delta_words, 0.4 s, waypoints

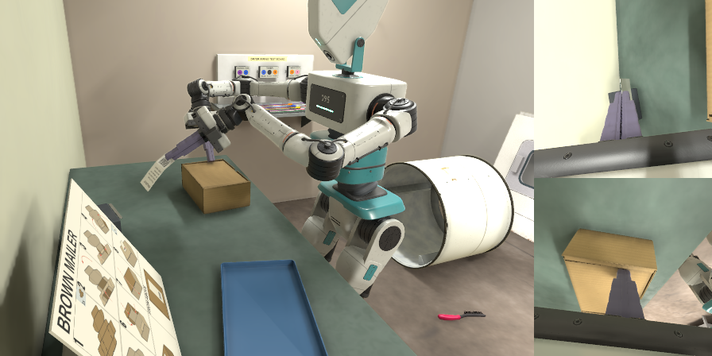R -182 456 1313, 23 86 -45, 89 1 46, 0. L -264 371 1069, -81 55 -20, 48 82 30, 0. Base. Camera 554, 1 37 93, 100 -4 0

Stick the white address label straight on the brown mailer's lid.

R down 9 away 1 tipaway 1 open 1 L right 60 away 80 cw 3 close 1 B500500500
